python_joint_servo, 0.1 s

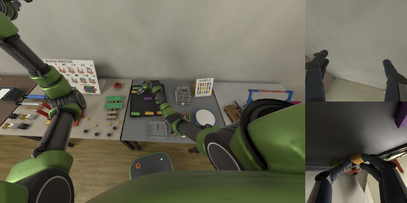R joints -6 26 66 16 -45 -131, 728 -30 23, 19 72 -67, -88 43 21, 19, tips 0 -19 144, 12 20 146, -12 15 145. L joints 11 63 114 -4 -110 -7, 714 346 728, 94 17 28, 26 16 -95, 126, tips 0 75 145, 12 -74 147, -12 -74 147. Torso joints 589. Base. Head -14 57. Camera 103 -16 781, 53 -13 -84, -24 -97 0
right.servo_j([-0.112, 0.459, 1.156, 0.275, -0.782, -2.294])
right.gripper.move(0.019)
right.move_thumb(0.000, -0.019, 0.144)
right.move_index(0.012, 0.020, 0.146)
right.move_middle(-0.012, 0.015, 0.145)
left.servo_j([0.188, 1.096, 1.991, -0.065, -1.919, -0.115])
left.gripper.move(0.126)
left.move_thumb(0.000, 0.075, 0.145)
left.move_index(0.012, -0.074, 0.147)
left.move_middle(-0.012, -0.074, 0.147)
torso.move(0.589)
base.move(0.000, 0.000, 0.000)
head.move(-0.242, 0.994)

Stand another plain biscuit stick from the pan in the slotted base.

right.servo_j([-0.114, 0.461, 1.167, 0.268, -0.800, -2.287])
right.gripper.move(0.004)
right.move_thumb(0.000, -0.014, 0.143)
right.move_index(0.012, 0.012, 0.144)
head.move(-0.240, 0.994)
